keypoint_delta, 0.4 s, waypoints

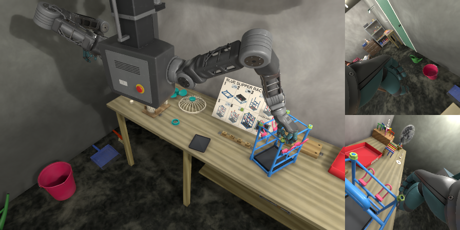R 511 781 765, 0 100 -1, 64 0 -77, 29, tips 15 25 124, 24 69 125, 6 69 125, -10 40 63. L -544 625 1368, -1 100 0, 77 1 63, 26, tips 15 -26 124, 24 -68 126, 6 -67 125, -10 -40 66. Base. Camera 1078, -2 63 78, 100 3 0

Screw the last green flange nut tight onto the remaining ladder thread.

R500500500478500463523501539t500500500i500500500m500499500r500500503 L500500500503500503496500497t500501500i500499500m500499500r500500500 B500500500
